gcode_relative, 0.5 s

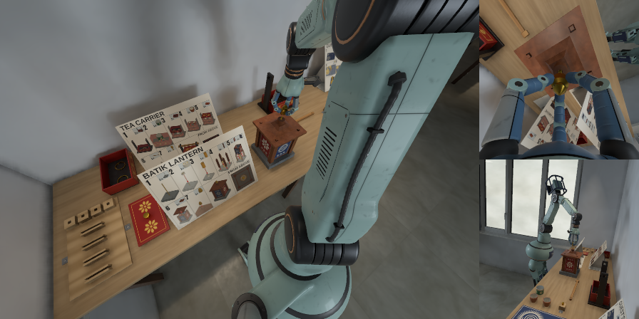R 382 -262 1102, 2 -6 -100, -48 88 -6, 22, tips 0 -18 146, 18 10 147, -16 10 147. Base. Head -32 57. Camera 29 173 1550, 46 -29 -84, -53 -85 0

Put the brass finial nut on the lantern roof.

G91 G1 X0.2 Y0.3 Z-5.6 A0.1 B0.2 C0.4 S7.5
